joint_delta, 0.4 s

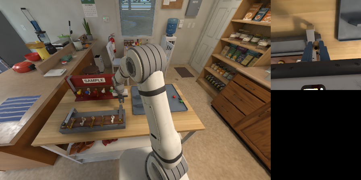R joints -24 26 111 -1 44 26, 509 196 144, 1 -1 -100, -2 -100 1, 16. Torso joints 554. Base. Camera 6 140 731, 73 -9 -68, -12 -99 0

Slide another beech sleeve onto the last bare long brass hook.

R352496507506498644494 B500500500
